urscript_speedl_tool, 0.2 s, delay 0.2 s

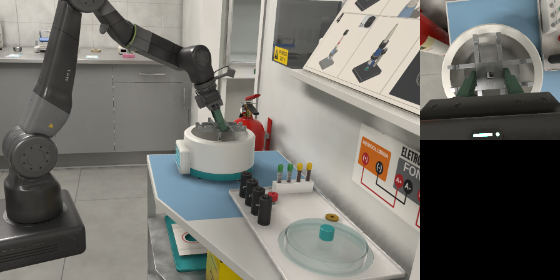R 52 380 1277, 39 92 8, 21 -1 -98, 51. Base. Camera 532, 2 32 95, 100 -5 0

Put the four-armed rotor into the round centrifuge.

speedl(in_tool([-0.012, 0.008, 0.019, 0.00, 0.00, 0.00]), a=5)
rq_move(167)
set_base([0.000, 0.000, 0.00])
